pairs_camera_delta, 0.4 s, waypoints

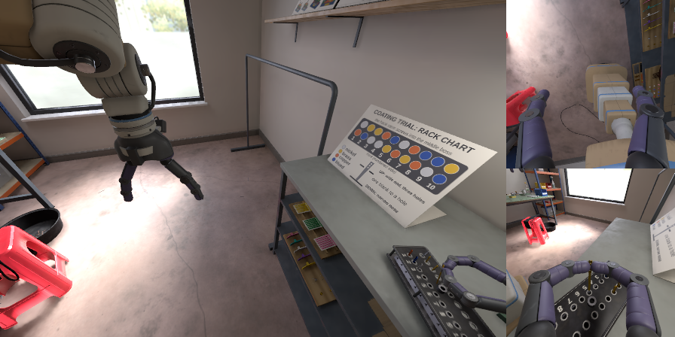R 398 208 393, -66 -17 73, 72 -41 56, 0, tips 0 -9 129, 0 8 130. L -191 57 392, 0 81 59, 100 -2 3, 126, tips 0 75 146, 0 -74 147. Base. Head -2 36. Camera 1336, 0 -81 -59

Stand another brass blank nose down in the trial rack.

R: position x=-1 y=+2 z=+4 rotation rx=+0.1 ry=+0.2 rz=+0.0 thumb thumb_x=+0 thumb_y=+4 thumb_z=-2 index index_x=+0 index_y=-6 index_z=-3 | L: position x=+0 y=+0 z=+0 rotation rx=+0.1 ry=+0.0 rz=+0.0
